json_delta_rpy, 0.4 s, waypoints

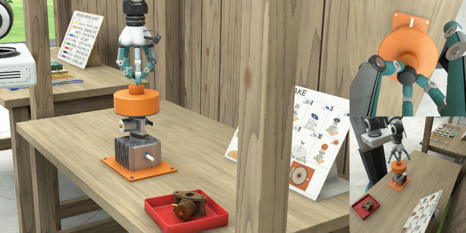R 473 -42 1048, 0 0 -100, -87 50 0, 29, tips 0 -23 146, 90 -29 146, 13 17 146, -14 18 146, -89 -29 145. Base. Camera 31 -1671 1395, 32 91 -28, 94 -33 0

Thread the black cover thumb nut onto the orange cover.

{"arm": {"position": {"x": -0.3, "y": 0.2, "z": -5.3}, "grip": 0.09, "thumb": {"thumb_x": 0.0, "thumb_y": 8.2, "thumb_z": -3.9}, "index": {"index_x": -0.1, "index_y": 0.1, "index_z": 0.1}, "middle": {"middle_x": -5.5, "middle_y": -6.2, "middle_z": -3.9}, "ring": {"ring_x": 5.9, "ring_y": -7.0, "ring_z": -4.0}, "little": {"little_x": 0.3, "little_y": 0.2, "little_z": 0.2}}, "base": {"forward": -0.1, "left": 0.1, "turn_left": 0.0}}
